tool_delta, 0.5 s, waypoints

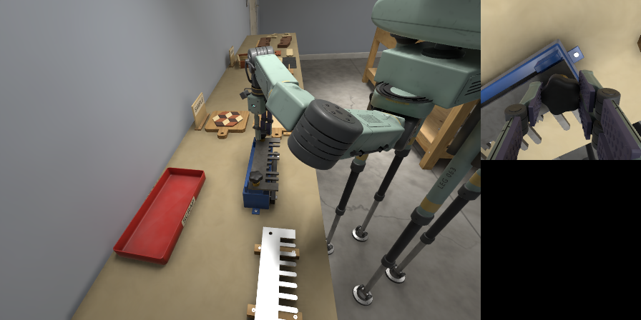R 44 434 663, 0 100 0, 65 0 76, 36. Base. Camera 565, -5 65 76, 100 8 0

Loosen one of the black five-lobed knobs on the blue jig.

R500500499500500368491
